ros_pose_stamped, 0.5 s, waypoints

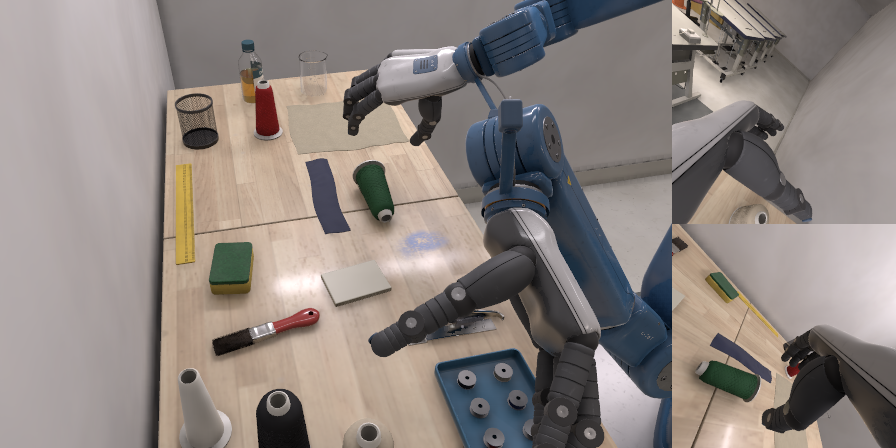R 617 234 141, 39 -19 -90, 82 52 25, 100, tips 21 6 177, 30 127 178, 6 127 178, -18 128 173, -39 129 154. L 258 769 260, 26 89 -38, 96 -19 21, 136, tips 21 15 175, 30 -148 177, 6 -149 178, -18 -150 173, -40 -147 146. Camera 204 1043 687, 41 -64 -65, -84 -54 -1
right_pose: {position: {x: 0.6166, y: 0.2339, z: 0.1406}, orientation: {x: 0.491, y: 0.842, z: 0.019, w: 0.223}}
right_gripper: {position: 0.0999}
right_thumb: {thumb_x: 0.0214, thumb_y: 0.0059, thumb_z: 0.1767}
right_index: {index_x: 0.0297, index_y: 0.1271, index_z: 0.1784}
right_middle: {middle_x: 0.0057, middle_y: 0.1272, middle_z: 0.1779}
right_ring: {ring_x: -0.0177, ring_y: 0.1282, ring_z: 0.1726}
right_little: {little_x: -0.0385, little_y: 0.1285, little_z: 0.1544}
left_pose: {position: {x: 0.2582, y: 0.7686, z: 0.2603}, orientation: {x: -0.600, y: -0.572, z: -0.482, w: 0.282}}
left_gripper: {position: 0.1363}
left_thumb: {thumb_x: 0.0213, thumb_y: 0.0155, thumb_z: 0.1753}
left_index: {index_x: 0.0299, index_y: -0.1485, index_z: 0.1770}
left_middle: {middle_x: 0.0056, middle_y: -0.1490, middle_z: 0.1779}
left_ring: {ring_x: -0.0178, ring_y: -0.1499, ring_z: 0.1726}
left_little: {little_x: -0.0399, little_y: -0.1470, little_z: 0.1459}

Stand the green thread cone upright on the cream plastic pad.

right_pose: {position: {x: 0.5956, y: 0.2778, z: 0.1087}, orientation: {x: 0.357, y: 0.854, z: -0.147, w: 0.348}}
right_gripper: {position: 0.0997}
right_thumb: {thumb_x: 0.0214, thumb_y: 0.0062, thumb_z: 0.1766}
right_index: {index_x: 0.0297, index_y: 0.1277, index_z: 0.1783}
right_middle: {middle_x: 0.0057, middle_y: 0.1274, middle_z: 0.1779}
right_ring: {ring_x: -0.0177, ring_y: 0.1280, ring_z: 0.1726}
right_little: {little_x: -0.0389, little_y: 0.1300, little_z: 0.1539}
left_pose: {position: {x: 0.2581, y: 0.7688, z: 0.2606}, orientation: {x: -0.601, y: -0.572, z: -0.483, w: 0.281}}
left_thumb: {thumb_x: 0.0213, thumb_y: 0.0154, thumb_z: 0.1753}
